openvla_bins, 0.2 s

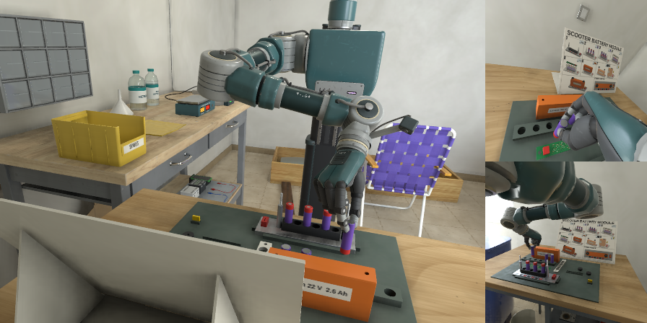R 196 114 603, 11 99 4, -77 11 -63, 5, tips 15 33 124, 17 61 125, 7 44 63, -10 42 57, -22 41 51. Base. Camera 1250, 4 -94 -35

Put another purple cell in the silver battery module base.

130 112 144 128 101 120 0 128 128 128 128 128 128 128 128 128 128 129 127 128 128 128 128 128 128
